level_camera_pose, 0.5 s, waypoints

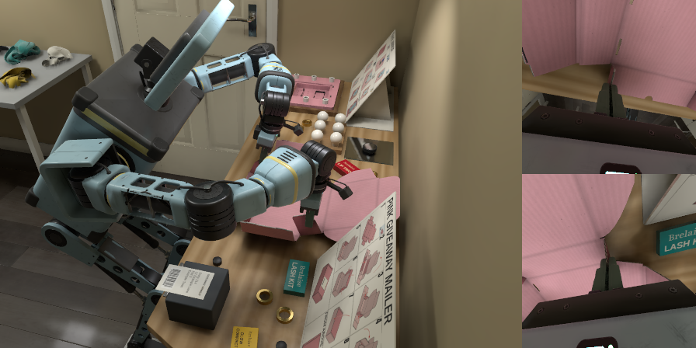R 132 783 842, -2 100 0, -26 -1 -97, 2. L 7 765 1109, -18 98 4, -25 0 -97, 2. Base. Camera 844, 0 59 80, 100 0 0
R533696461498600500474499403002 L502691527482598504475500403002 B500500500

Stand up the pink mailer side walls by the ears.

R526694462541591489475500403000 L513694524458590511475500403000
